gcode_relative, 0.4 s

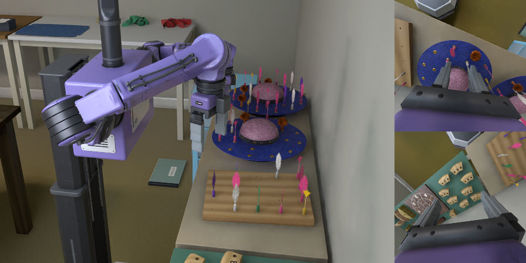R 403 -332 439, 0 0 -100, 39 92 0, 94. L 347 416 209, 0 0 -100, -20 98 0, 42. Base. Camera 547 -1324 965, -15 88 -45, 98 17 0

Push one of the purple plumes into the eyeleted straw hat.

T2 G91 G1 X14.8 Y-51.1 Z-1.6 A-0.1 B-0.2 C-16.4 S34.0
